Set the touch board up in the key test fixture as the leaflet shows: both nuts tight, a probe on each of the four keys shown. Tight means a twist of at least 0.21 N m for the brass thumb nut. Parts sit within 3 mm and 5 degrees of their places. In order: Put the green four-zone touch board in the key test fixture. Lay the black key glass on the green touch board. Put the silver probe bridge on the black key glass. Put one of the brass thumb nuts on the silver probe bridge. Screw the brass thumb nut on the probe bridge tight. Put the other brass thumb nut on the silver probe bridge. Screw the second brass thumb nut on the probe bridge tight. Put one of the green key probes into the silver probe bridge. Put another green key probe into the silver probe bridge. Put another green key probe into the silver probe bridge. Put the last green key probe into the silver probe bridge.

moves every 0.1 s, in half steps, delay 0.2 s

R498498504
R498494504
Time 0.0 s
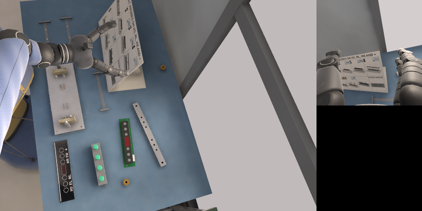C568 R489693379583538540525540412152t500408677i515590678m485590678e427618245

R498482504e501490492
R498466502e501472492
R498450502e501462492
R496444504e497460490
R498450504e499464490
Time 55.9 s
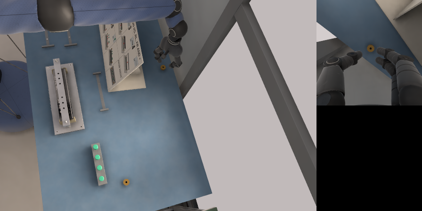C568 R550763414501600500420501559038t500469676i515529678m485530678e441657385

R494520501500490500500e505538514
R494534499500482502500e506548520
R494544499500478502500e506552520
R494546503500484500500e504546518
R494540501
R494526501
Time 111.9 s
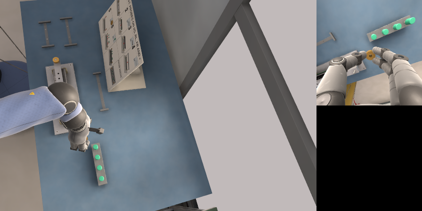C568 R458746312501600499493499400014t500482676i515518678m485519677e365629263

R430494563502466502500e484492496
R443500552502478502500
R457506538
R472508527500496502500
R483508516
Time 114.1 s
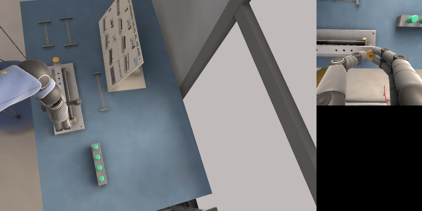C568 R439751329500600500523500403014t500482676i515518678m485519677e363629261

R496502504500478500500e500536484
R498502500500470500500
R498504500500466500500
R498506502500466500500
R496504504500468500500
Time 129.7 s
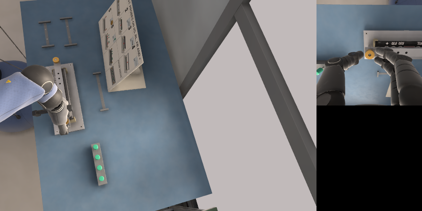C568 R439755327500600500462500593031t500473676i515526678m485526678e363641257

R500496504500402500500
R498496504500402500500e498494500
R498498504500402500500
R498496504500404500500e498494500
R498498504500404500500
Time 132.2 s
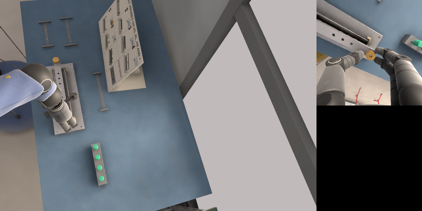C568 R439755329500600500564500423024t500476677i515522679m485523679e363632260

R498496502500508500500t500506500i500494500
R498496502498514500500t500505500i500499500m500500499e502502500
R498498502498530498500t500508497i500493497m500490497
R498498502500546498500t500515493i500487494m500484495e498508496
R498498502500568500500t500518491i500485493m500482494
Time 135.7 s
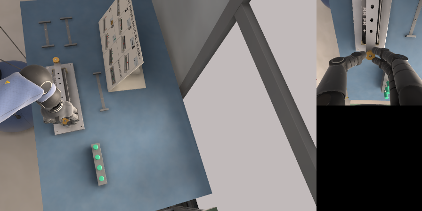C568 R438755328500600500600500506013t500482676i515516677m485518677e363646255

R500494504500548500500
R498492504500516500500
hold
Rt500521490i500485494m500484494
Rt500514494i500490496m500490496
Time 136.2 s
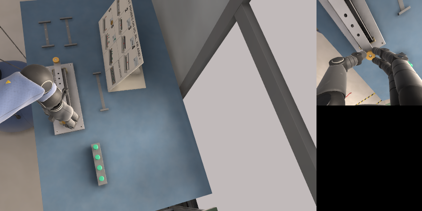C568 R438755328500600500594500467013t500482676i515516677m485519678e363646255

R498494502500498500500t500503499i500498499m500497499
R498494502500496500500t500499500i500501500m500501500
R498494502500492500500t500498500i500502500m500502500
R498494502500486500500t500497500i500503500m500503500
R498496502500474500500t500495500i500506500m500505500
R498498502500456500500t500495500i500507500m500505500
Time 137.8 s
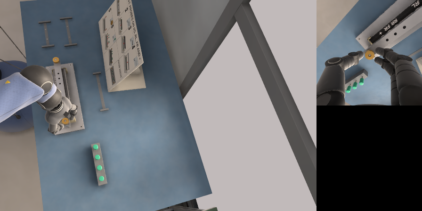C568 R439754327500600500530500595031t500473676i515526678m485526678e363643256

R500498502500404500500
R500496504500404500500
R500496504500404500500e502496502
R500498504500404500500
R498498504500402500500e500494502
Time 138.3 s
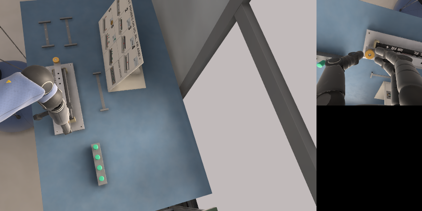C568 R440755328500600500444500583031t500473676i515526678m485526678e363641257

R498498504500402500500
R498496504500402500500e500496502
R498496504500404500500e498492502
R498496504500404500500
R498496504500404500500e498494500
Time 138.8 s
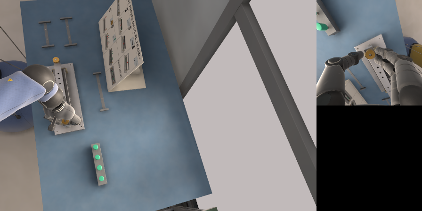C568 R440755328500600500400500507031t500473676i515526678m485526678e364638258

R498498504500404500500
R496496504502404500500e498494502
R496496504502402500500
R496496504500402500500
R494498503500404500500e500494504
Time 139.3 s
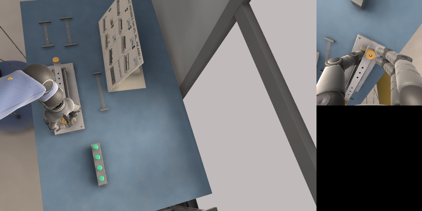C568 R440755329500600500432500426031t500473676i515526678m485526678e364636259

R496498502500404500500
R496496502500404500500e496494500
R496498502500404500500
R496498502502404500500e496494500
R496498502502402500500
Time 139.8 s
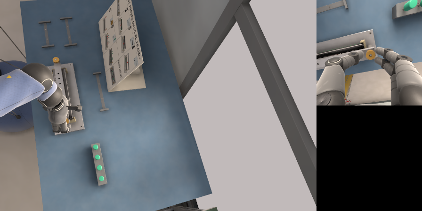C568 R439755329500600500515500401031t500473676i515526678m485526678e364634260

R496496502500422500500
R496496502500460500500
R498496502500488500500
hold
hold
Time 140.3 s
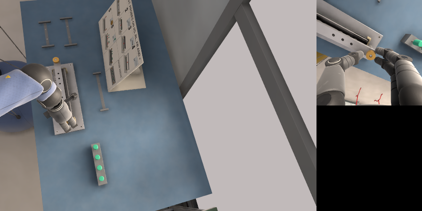C568 R439755329500600500564500424031t500473676i515526678m485526678e363632260

R498496502500502500500t500504500i500496500m500495500
R498494502500504500500
R498494502500506500500t500504500i500496500m500495500
R498496502498506500500t500504500i500496500m500499500
R498498502498508500500t500504501i500496501
R498498502500514500500t500504500i500496500
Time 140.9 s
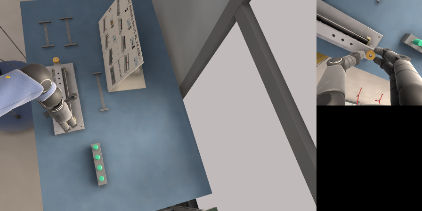C568 R439755329500600500562500422023t500477676i515522678m485523678e363632260

R498496502500530500500t500501500i500499500m500498500e498504496
R498498502500548498500t500509496i500493497m500491497
R500498504500568498500t500518492i500486494m500484494
R500496502500586500500t500524488i500481492m500480492e502512498
R500496502500594500500
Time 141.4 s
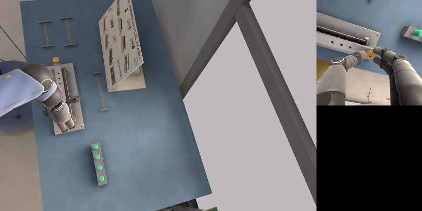C568 R439755329500600500538500407015t500482676i515518678m485521678e363634260

R500496502498596500500t500523489i500482493m500481493e502510496
R498494502500596500500
R498494502500596500500m500482493e500512496
R498496502500596500500
R498494502498596500500e502512496
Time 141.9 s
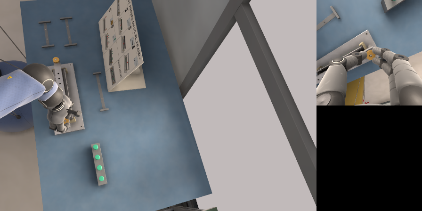C568 R440755329500600500453500412013t500483675i515517677m485519677e364636259

R496494502498596500500
R496496502500594500500e497510494
R496494502500596498500
R496494502500596498500
R496494504500596500500e497512494
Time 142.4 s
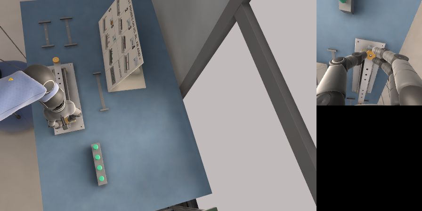C568 R440755328500600500402500480013t500483675i515517677m485519677e364638258

R496494504500596500500
R494494505498596500500e500512496
R494494505500596500500e498510496
R497494506500596500500
R497494506500596500500
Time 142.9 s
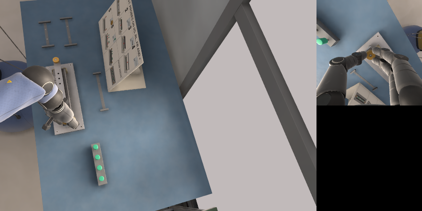C568 R440755327500600499423500564013t500482676i515517677m485519677e363640257

R497494506500596498500e495512494
R497494506500596498500
R497494506500594500500e498508496
R497494506500594500500
R499494508500596500500
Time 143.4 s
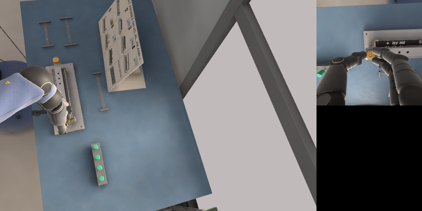C568 R439755327500600500501500600013t500482676i515517677m485518677e363643256

R499494508500596500500e497512494
R499494508500596500500e498502498
R499494508500596498500e498506498
R499494506500596498500e498510496
R499494506500596500500
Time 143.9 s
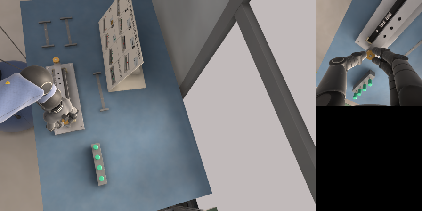C568 R438755327499600500578501563013t500482676i515516677m485518677e363644256

R501494506500594500500
R501494506500596500500e500508498
R501494506500584498500
R501494506500548498500
R500494504500516500500
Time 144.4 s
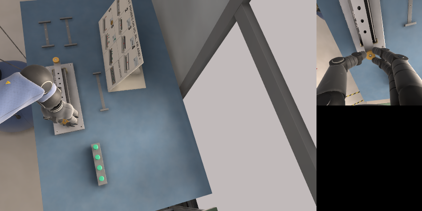C568 R438755328499600500598501480013t500482676i515516677m485518677e363646255

hold
Rm500484494
Rt500516493i500489495m500489496
R498494504500496498500t500504499i500497499m500497499
R498494504500494498500t500499500i500501500m500501500
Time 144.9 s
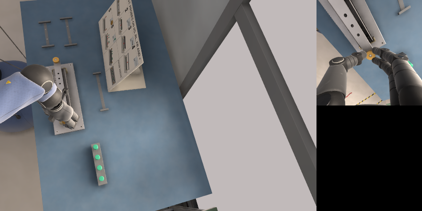C568 R438755328499600500594501466013t500482676i515517677m485519677e363646255

R500494502500492500500t500498500i500502500m500502500
R500494502500486500500t500497500i500503500m500503500
R498496502500474500500t500495500i500506500m500505500
R496498502500456500500t500494500i500506500m500506500e496498498
R498498500500432500500m500504500
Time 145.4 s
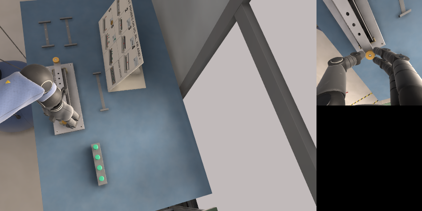C568 R439755328500600500597500478022t500477676i515521677m485523678e363646255

R498496500500414500500t500498500m500501500
R498498500500408500500e496498498
R498498500500406500500
R500496500500404500500i500501500e498492502
R500496500500404500500
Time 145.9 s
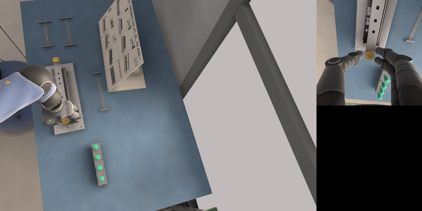C568 R439755328500600500586500551030t500473676i515525677m485526678e363645255

R500496500500406500500
R500498502500406500500e500500500
R500498502500406500500
R500496502500406500500e500490504
R500496502500406500500
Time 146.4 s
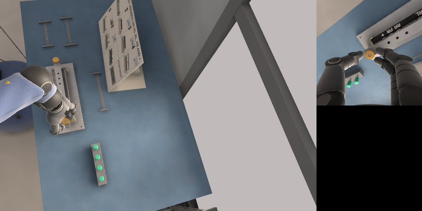C568 R439755327500600500516500599031t500473676i515526678m485526678e363643256

R500496504500404500500
R500498504500402500500e500498500
R500498502500400500500
R500496504500402500500e500492502
R498496504500402500500
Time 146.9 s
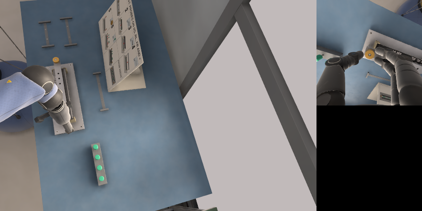C568 R440755328500600500433500574031t500473676i515526678m485526678e363641257

R498496504500400500500e500494502
R498498504500400500500
R499498506500402500500e498492500
R496498504500402500500
R496496504500402500500e498496500
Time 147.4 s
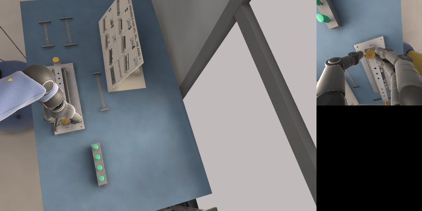C568 R440755328500600500400500492031t500473676i515526678m485526678e364638258

R498496504502402500500e498494502
R498496504502402500500
R496496504500400500500e498494500
R494498503500400500500
R496498502500402500500e496494500
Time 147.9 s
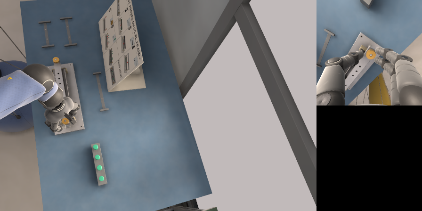C568 R440755329500600500446500416031t500473676i515526678m485526678e364636259

R496498502500402500500
R496496504500402500500e496492500
R496496502500412500500
R496496502500446500500
R498498502500480500500
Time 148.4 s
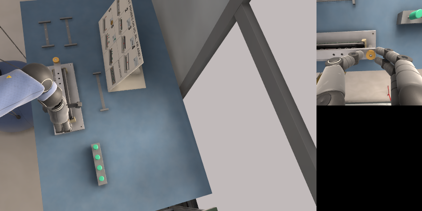C568 R439755329500600500531500405031t500473676i515526678m485526678e364633260

hold
R498496502
hold
hold
R498496502500502500500t500505500i500496500m500496500
R498496502500504500500
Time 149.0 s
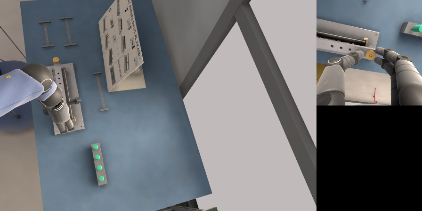C568 R439755329500600500539500408031t500473676i515526678m485526678e364633260

R498496502500504500500t500505500m500496500
R498496502500504500500t500505500i500496500m500496500
R498496502500508500500t500505500m500496500
R498498502500512500500t500505500i500496500m500501500
R498498502500524500500t500499500i500500501e500502498
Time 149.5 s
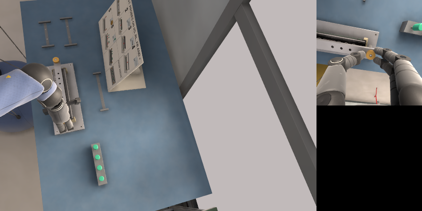C568 R439755329500600500536500407019t500480676i515521678m485522678e363633260

R500498502500538500500t500509496i500494498m500492497
R500498502500560500500t500517492i500488495m500485495
R500498502498582498500t500515494i500489496m500487496e499512494
R500496502498592498500t500518492i500487495m500485495
R500496502500596500500t500520491i500486495m500484495e500512496
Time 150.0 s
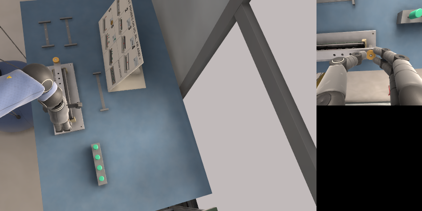C568 R439755329500600500499500400014t500482676i515519677m485520677e364634260

R498496500500598500500t500523489i500483493m500481493
R498496500500596500500
R498496502500596500500t500523489e500510496
R496496502498598500500
R496496502498598500500
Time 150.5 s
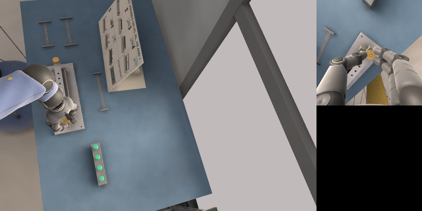C568 R440755328500600500422500437013t500483676i515518677m485519677e364637259

R496496502500596500500e497514494
R494496503500596500500
R494496505498596500500
R494496505498596500500e499512494
R494496505500596500500
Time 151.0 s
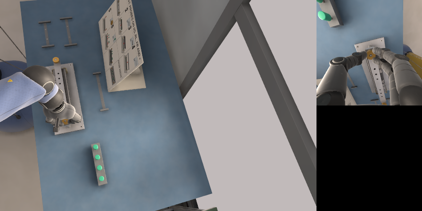C568 R440755327500600500402500522013t500483676i515518677m485519677e364640258

R494496505500598500500e495510494
R495496507500598500500
R495494507500596500500
R497494506500596500500e497512494
R497496506500596500500
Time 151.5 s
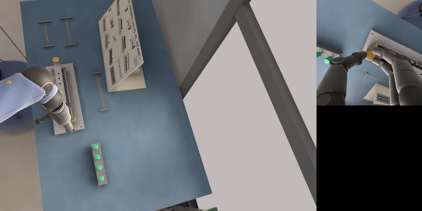C568 R439755327500600500457500590013t500482676i515517677m485518677e363642256

R497494508498596500500e500506496
R497494508500598500500e500506498
R499496508500596500500e498506496
R499494508500596498500e498512496
R499494508500596498500e498512496
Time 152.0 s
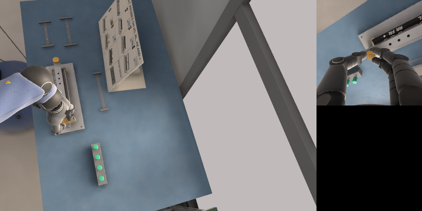C568 R439755327499600500544500590013t500482676i515517677m485519677e363643256

R499496508500598500500e500512496
R501496508500598500500e499512494
R503496506500594498500i500488495m500480492e497512494
R502498502500584498500t500524488i500495498m500477491
R502500500500568500500i500502502
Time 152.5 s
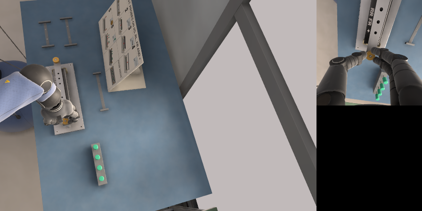C568 R438754329499600500597501524010t500483676i515509673m485522678e363645256

R504502500500550500500t500516493i500505502m500478491
R502504498500532498500t500512495i500498499m500481493e496508496
R502506498500518498500
R500506496t500514494i500498499m500480493
hold
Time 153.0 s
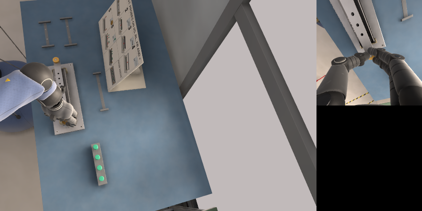C568 R438754329499600500597501477000t500491672i515504673m485521678e364646256

R500506496t500515493i500497498m500479492
Rt500510496i500498499m500486496
R500506496500498498500t500502499i500499500m500497499
R500506496500496498500t500499500i500501500m500501500
R500506496500494498500t500498500i500503500m500502500
R500506496498488498500t500497500i500505500m500504500
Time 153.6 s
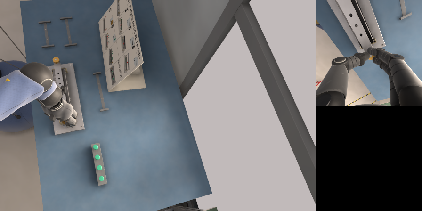C568 R438754329499600500597501477000t500491672i515503673m485521678e363646255

R498506496498476498500t500493501i500511501m500506500
R498506496500456500500t500485504i500521504m500507500e496500498
R497506494500430500500t500481506i500526506m500503500
R497506494500412500500t500478507i500526507m500499500
R498502498500402498500t500487504i500508503e498500500
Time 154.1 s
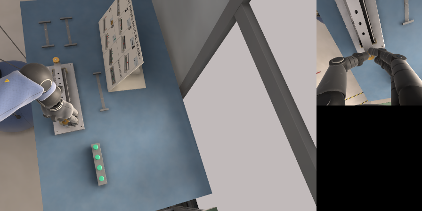C568 R439754329499600500600501502015t500484672i515516674m485528678e363645255

R498496502500402498500t500499501i500498501
R498496504500402500500t500504499e500492502
R500498502500404500500t500505499
R502498502500428500500
R498498500500466500500
